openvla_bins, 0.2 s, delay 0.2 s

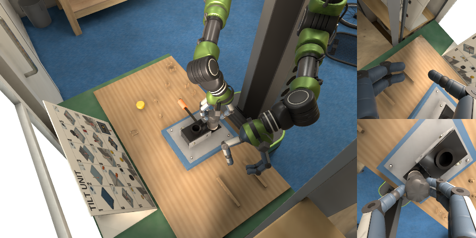R 132 -14 931, -5 55 83, -99 -10 1, 38, tips 0 -28 144, 12 27 146, -12 28 146. L 172 141 720, -34 87 35, -93 -36 -1, 40, tips 0 29 130, 12 -28 130, -12 -28 131. Base. Camera 886, -4 -55 -83

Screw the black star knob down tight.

128 128 128 129 139 145 47 128 128 128 128 128 128 128 128 128 128 128 128 128 128 128 80 128 128 128 128 128 128 128 128 128 128 128 128
